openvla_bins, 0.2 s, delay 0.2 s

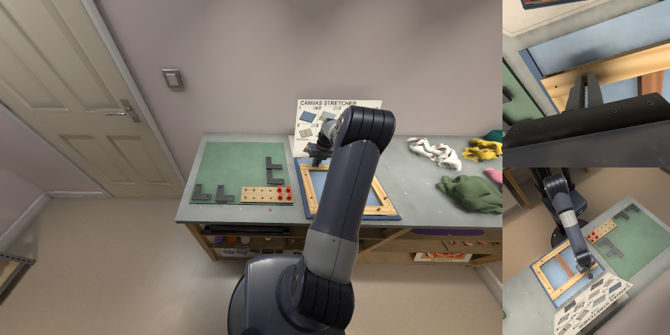R 327 -16 852, 0 65 76, 100 1 -1, 8. Base. Camera 682, 0 -65 -76

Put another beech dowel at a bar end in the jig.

128 125 125 128 128 128 50 128 128 128
